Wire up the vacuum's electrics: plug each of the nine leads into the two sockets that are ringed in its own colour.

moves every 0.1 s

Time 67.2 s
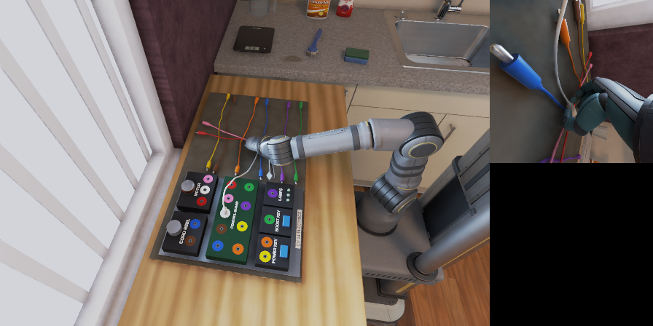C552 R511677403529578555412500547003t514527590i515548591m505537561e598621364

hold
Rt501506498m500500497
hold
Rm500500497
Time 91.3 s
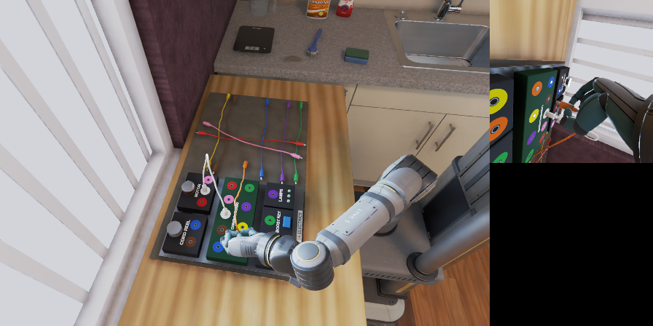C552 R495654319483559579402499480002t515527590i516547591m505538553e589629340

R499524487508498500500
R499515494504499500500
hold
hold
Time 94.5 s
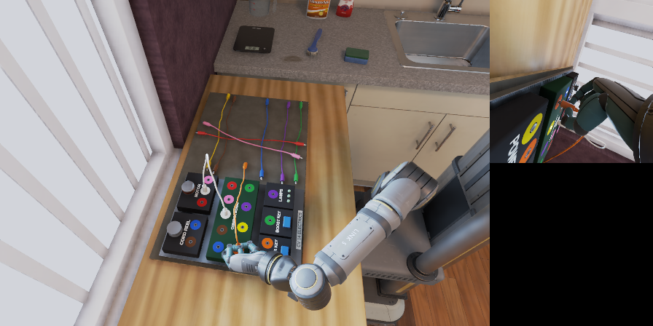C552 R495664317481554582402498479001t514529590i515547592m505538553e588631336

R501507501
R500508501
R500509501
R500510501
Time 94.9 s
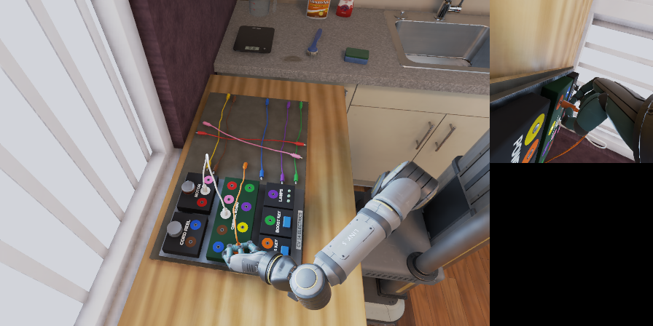C552 R495664317481554582402497479000t513530589i515547592m505538553e589631337

R500510501
R500511501
hold
R500508501
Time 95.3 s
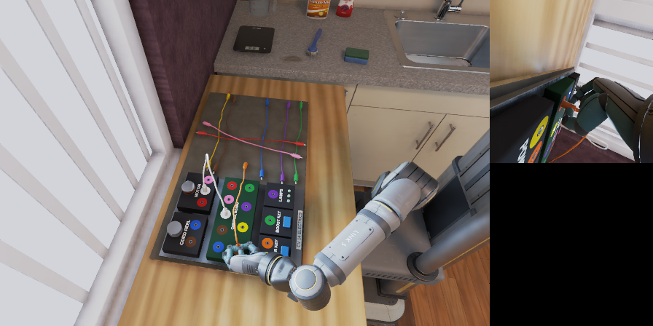C552 R495665317480554582402497479000t513530589i515548592m505538553e588631336

hold
hold
R500504501t502511494i502488493
R500501500t501500500i500499500
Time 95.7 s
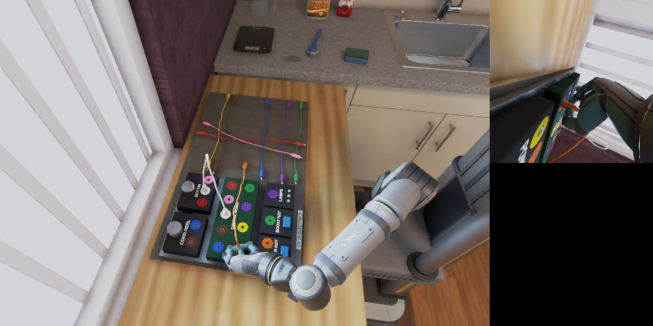C552 R495665316481554582402497479001t513530589i516548592m505538553e588631336

R500500500t500499500i500501500
Rt500498500i499501500
R501497499t500498500i499501500
R501494495t500497500i499502500
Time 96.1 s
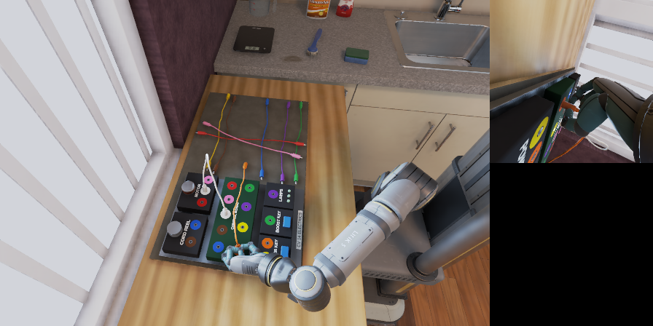C552 R495665316481554582402498479004t513527589i515550593m505538553e588631336

R502490490t501494501i499507499m500499503
R503488487t501496501i499507499m500500505
R503488488i499504499m500500505
R503490490t501500500i500501500m500500505
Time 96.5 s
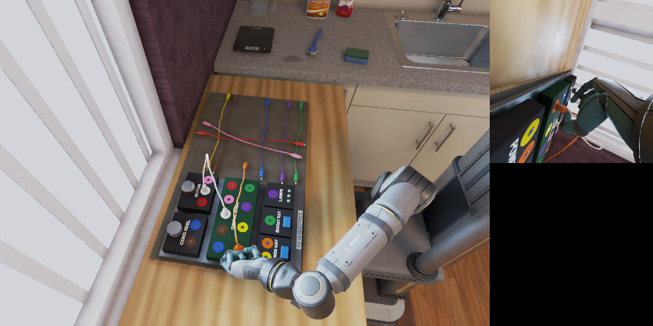C552 R496662312481554582402498479011t513523590i514556592m505537557e588633334

Rt501500500m500500504
Rm500499504
hold
hold
R500488497
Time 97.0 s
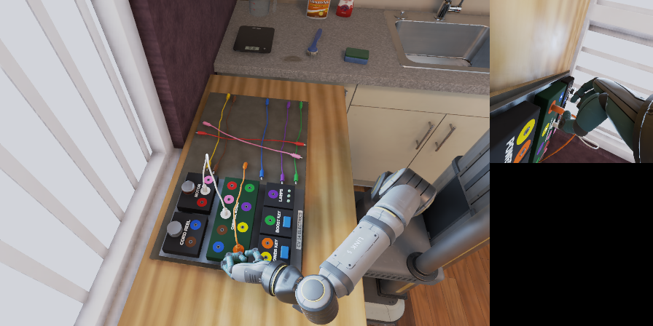C552 R496661311481554582402498479011t514523590i514556592m505536562e587633334

R501475494498501500500
R502459498496503500500
R503452509494504500500
R502456530492505500500
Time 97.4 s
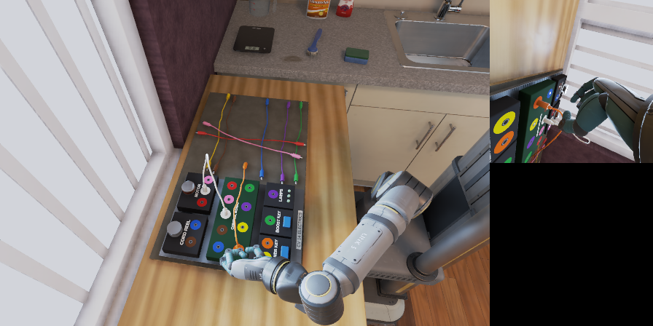C552 R497650310483557581402498481011t514523590i514556592m505536562e586634333

R501466549490506500500
R500475563489506499500
R500480568489507499500
R500482569489506499500
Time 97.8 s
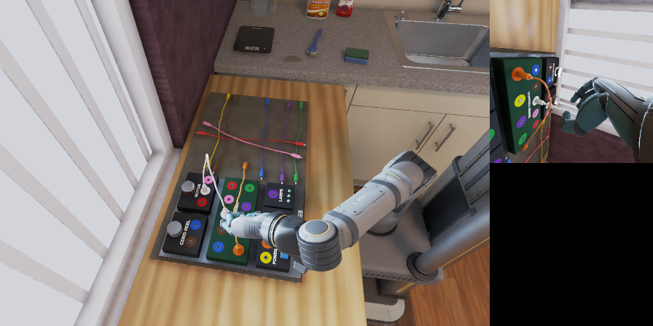C552 R498641327488566574401496488011t514523590i514556592m505536562e589627343

R499482569489507499500
R499483570489507499500
R499483570489507500500
R499484570488507500500
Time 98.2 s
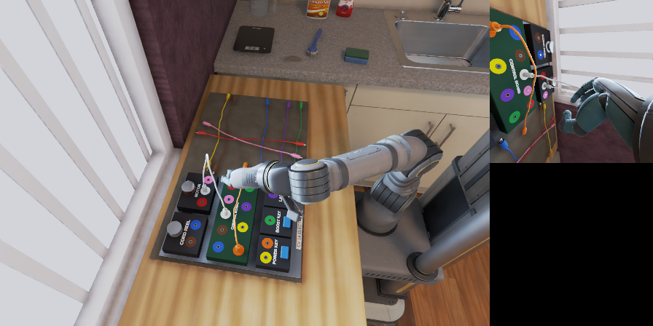C552 R498635349495575566400496496011t514523590i514556592m505536562e594623354

R500487570488507500500
R499500567487507499500
R500516562486508499500
R499536548487508499500
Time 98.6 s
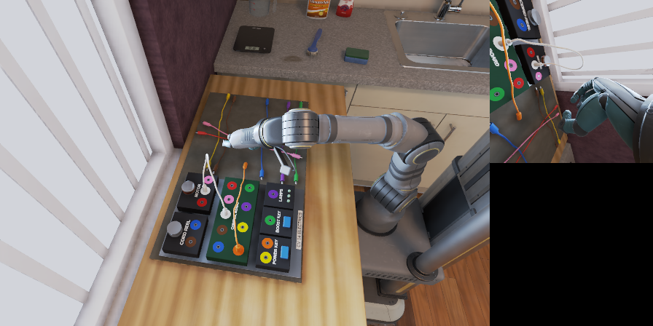C552 R498635371500584555400497505011t514523590i514556592m505536562e597621361

R500551532488507500500
R500562518489506500500
R500566510490506500500
R501562506491505499500
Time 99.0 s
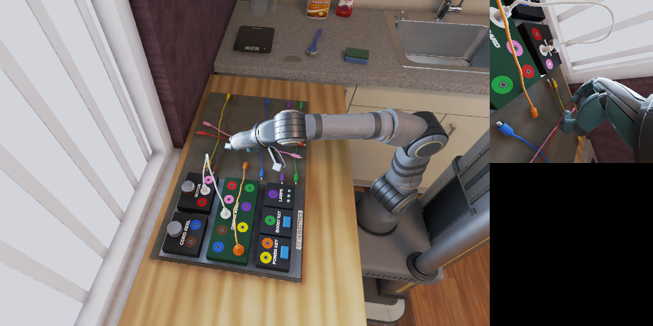C552 R498650379503589545401498512011t514523590i514556592m505536562e600620364

R500555504493504499500
R500542503494503499500
R500530503496502500500
R500517502
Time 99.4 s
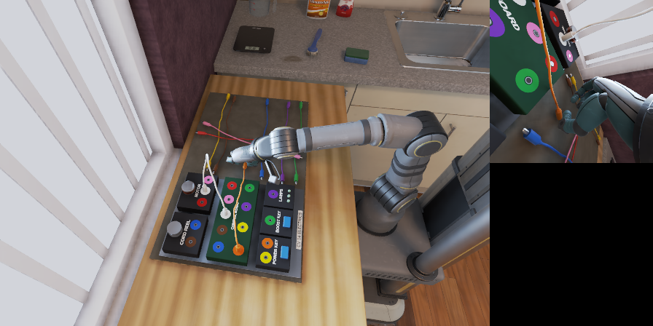C552 R498669380506593537401500517011t514523590i514556592m505536562e600620365

R500508501499501500500
hold
hold
hold
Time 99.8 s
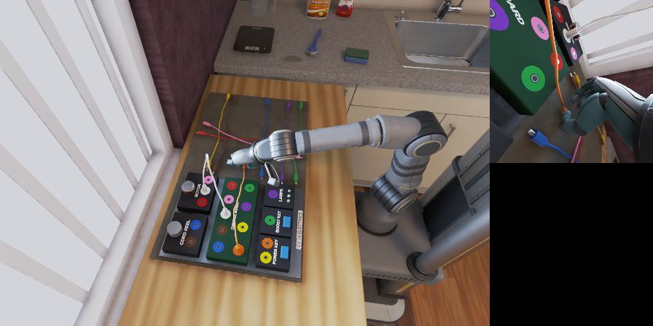C552 R499671380507593536402500518011t514523590i514556592m505536562e600620365

R500502504497499500500
R501505507494497501500
R502507511491496502500
R502509512490496502500
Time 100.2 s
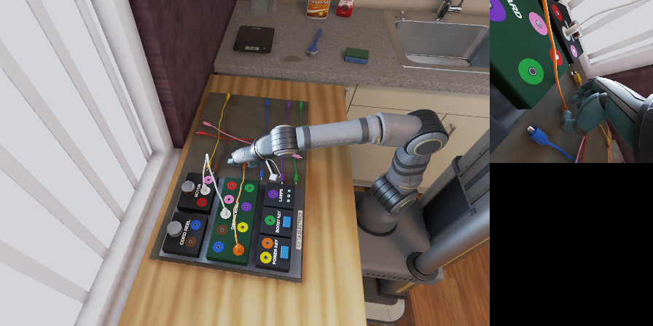C552 R499673382505595530401500515011t514523590i514556592m505536562e601620366

R501510509492497501500
R500510505
R500509502498499500500
R500507501
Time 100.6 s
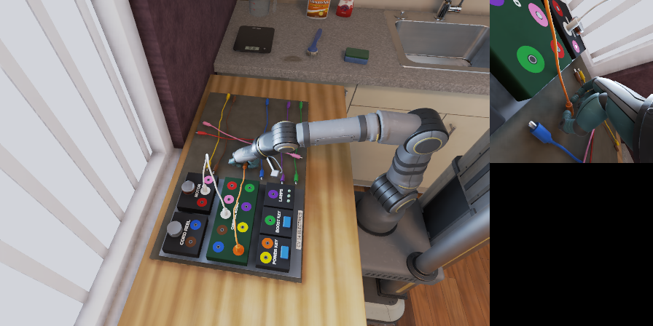C552 R499676383503597525401500513011t514523590i514556592m505536562e601620366

hold
hold
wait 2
Rt500505500i500495500
hold
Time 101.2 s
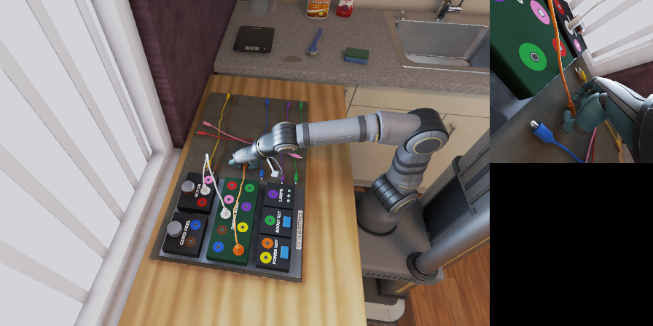C552 R499677383503597525401500513010t514524590i514555592m505536562e601620366

Ri501495500
Ri501495500
Ri501495500
Rt500501500i500495500
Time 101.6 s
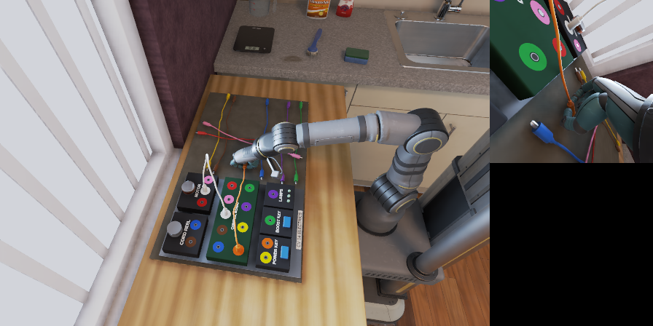C552 R499677383503597525401500513003t514528590i515550592m505536562e601620366

Rt500499499i500499498
Rt501502498i501497497m500500498
Rt501504497i501496496m500500497
Ri501496498
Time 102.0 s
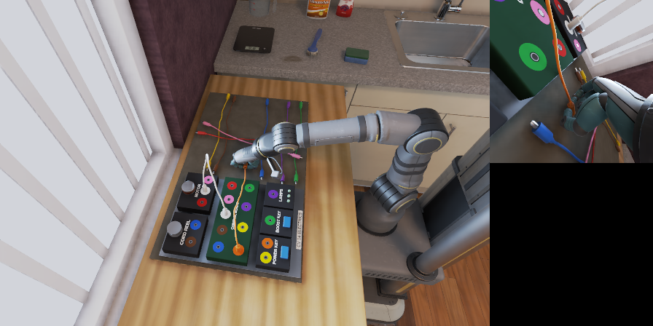C552 R499677383503597525401500513002t515527590i516548591m505536561e601620366

Rt500506498i500495498m500500497
Rm500500497
Ri501495499
Rm500500497
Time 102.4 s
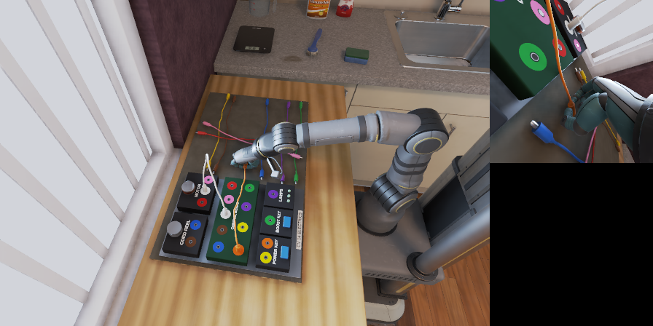C552 R499677383503597525401500513001t514528589i515548591m506537557e601620366

Rt501505498i501494498
hold
Rt501504499i501495498m500500499
Rt500502499i500499499
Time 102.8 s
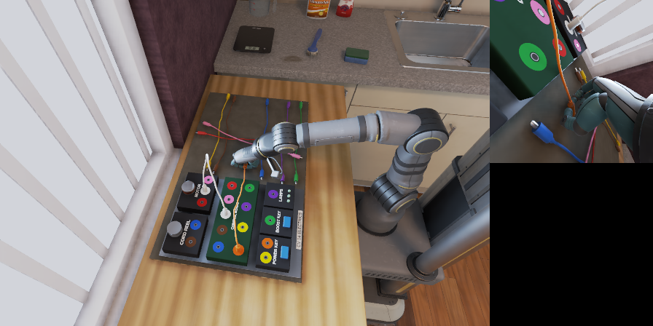C552 R499677383503597525401500513001t515528590i516547592m506537555e601620366

Rt499500500i500501500m500500501
Rt500499500i500502500
Rt500498500i500502500
Rt500497500i500502500
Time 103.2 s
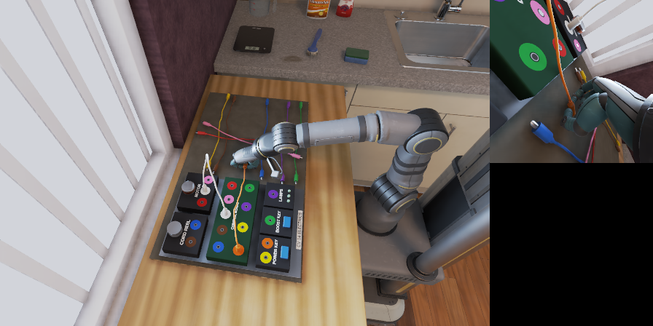C552 R499677383503597525401500513004t514527590i516550592m506537556e601620366

Rt500494500i500506499m500500501
Rt500496500i499506499m500500503
Rt500499501m500500505
Ri499502500
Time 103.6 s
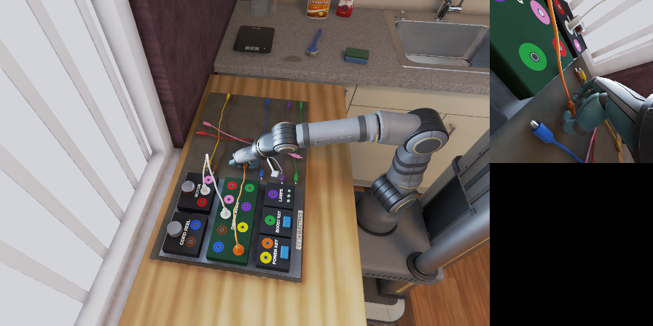C552 R499677383503597525401500513011t514522590i515555591m506536558e601620366

Rm500500503
Rm500500502
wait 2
Rt500505500i500495501
hold
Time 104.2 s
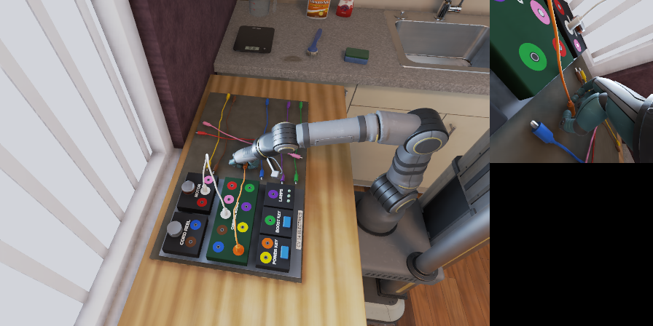C552 R499677383503597525401500513007t514525591i515554592m506536562e601620366

hold
Ri501494500
Ri501494499
Rt500499499i500496499
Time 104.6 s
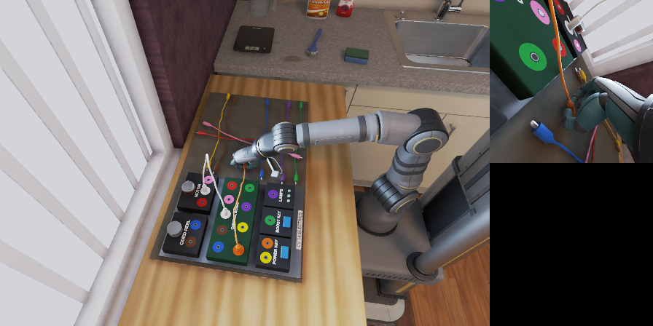C552 R499677383503597525401500513003t514528591i515549593m506536562e601620366

Ri500498498
Rt501503497i501497497m500500498
Rt501505497i501496497m500500497
hold
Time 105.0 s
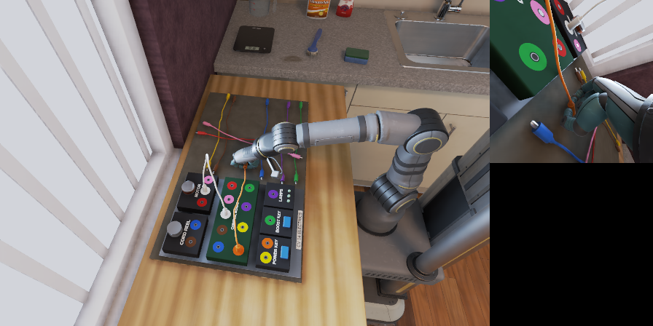C552 R499677383503597525401500513002t515527589i516548591m506536560e601620366

Rt501506498i501495498m500500497
Rm500500497
hold
Rm500500497
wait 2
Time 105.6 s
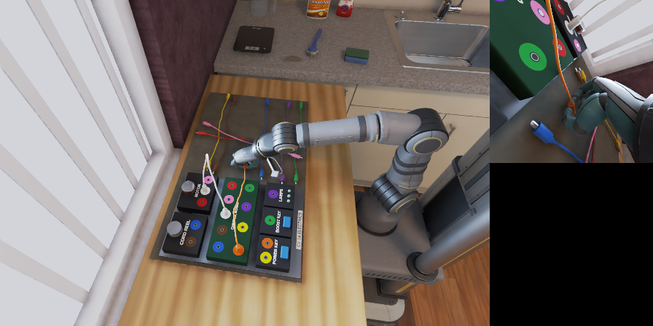C552 R499677383503597525401500513001t515528590i516548591m506536556e601620366

Rt500503499i500497499
Rt500500499i500499500m500500501
Rt500499500i500501500
Rt500498500i500502500
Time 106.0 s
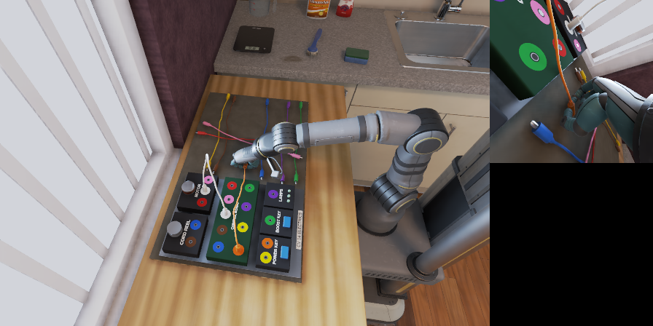C552 R499677383503597525401500513003t515527590i516549592m506536556e601620366

Rt500498500i500503499
Rt500497500i500503500
Rt500496500i500506500m500500503
Rt500498500i499505500m500500504
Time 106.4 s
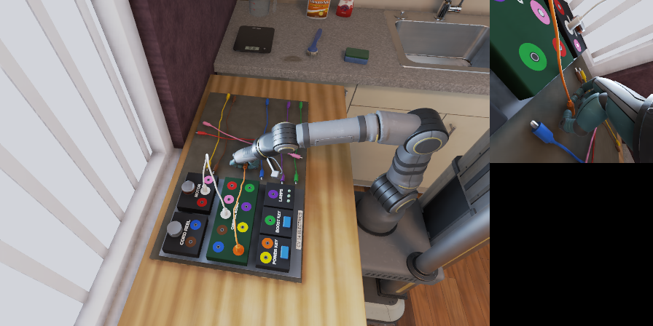C552 R499677383503597525401500513008t514524590i516552591m506536557e601620366

Rt500499501m500500505
hold
hold
Rm500500501
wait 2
Rt500505500i500496501
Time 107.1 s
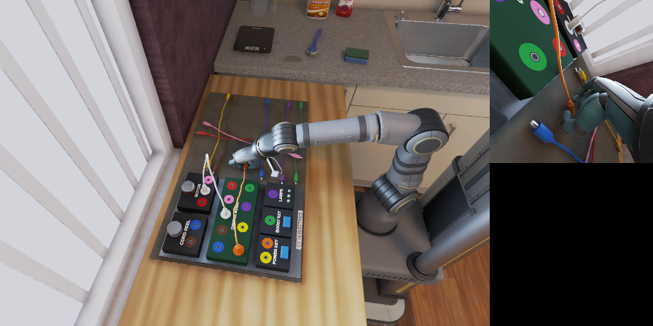C552 R499677383503597525401500513010t514523591i515556591m506536562e601620366

hold
Ri500495500
Ri501495500
Rt500501500i501495500
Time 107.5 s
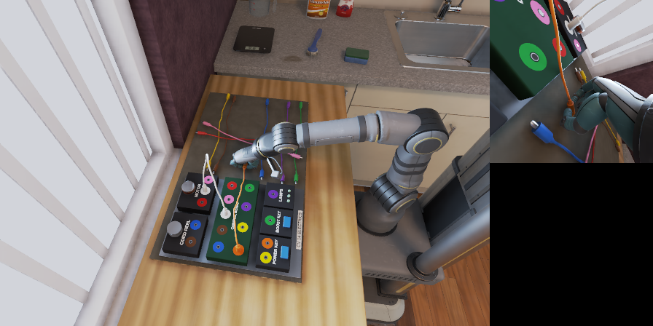C552 R499677383503597525401500513003t514528591i515550592m506536562e601620366

Rt500501500i501495500
Rt500499499i500499499
Rt500502498i500497497m500500498
Rt501505497i501496497m500500497
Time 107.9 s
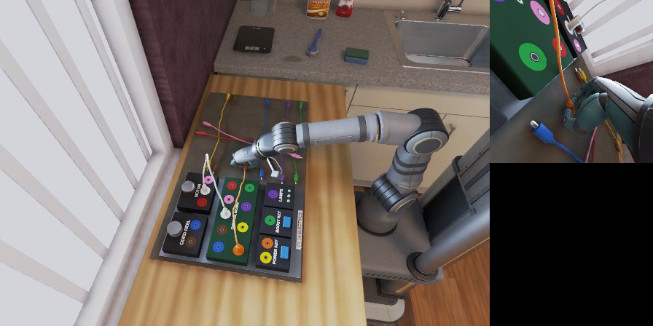C552 R499677383503597525401500513003t514527590i515548591m506536561e601620366

hold
Rt501506498i501495498m500500497
Rm500500497
Ri500494498
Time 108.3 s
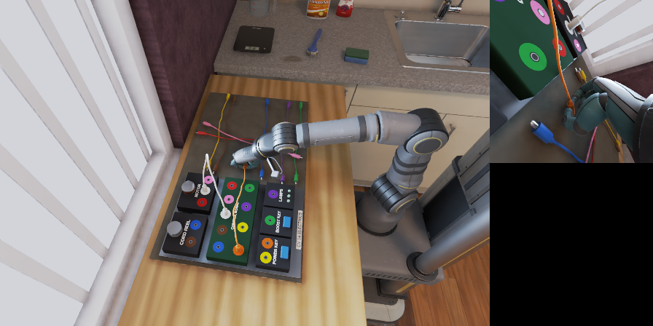C552 R499677383503597525401500513002t515528590i516548591m506536557e601620366

Rm500500497
Rt501506498
hold
R500499501t501507497i501493496m500501498
R500496501t501511494i502489493
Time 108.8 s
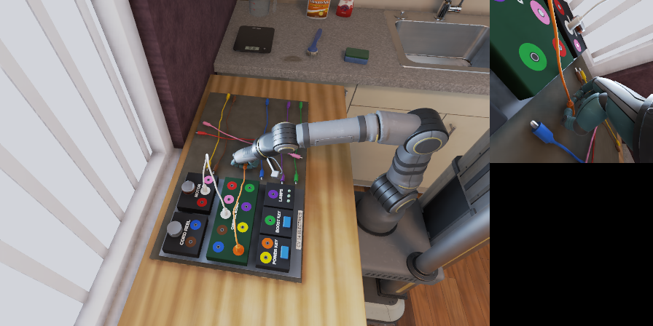C552 R499677383503597525401500513001t515528590i515548592m506537555e601620367

R500492501t502512494i503488493
R500488500t502513494i503487493
R500485500i501488493
R499485500t502509497i502491496m500501499
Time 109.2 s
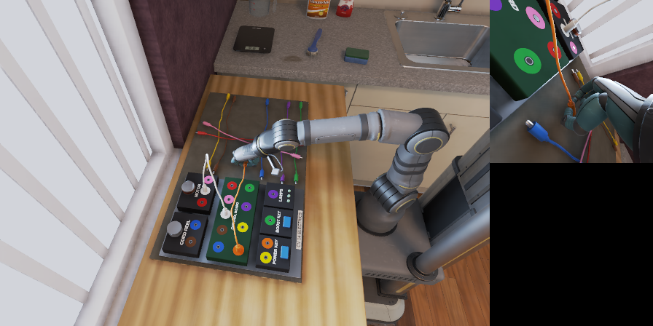C552 R499673383503597525401500513001t515529589i515547592m506537553e602620367

R499487501t501505498i501495497
hold
R500496501i500494496
hold
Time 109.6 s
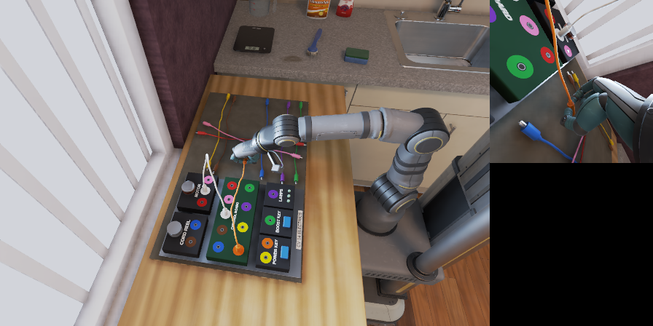C552 R499670383503597525401500513002t515528590i516547592m506538553e602620367

hold
R499488497496499500500
R499475493491498500500
R499459488485496499500
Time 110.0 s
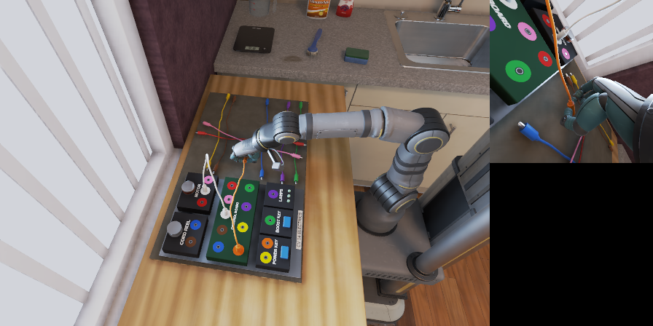C552 R499668383503597523401500512002t515528590i516547592m506538552e602620367

R500450482480495499500
R502451474477494499500
R505458467476493499500t501506498i501493496
R509469461476493499500t501508497i501492495
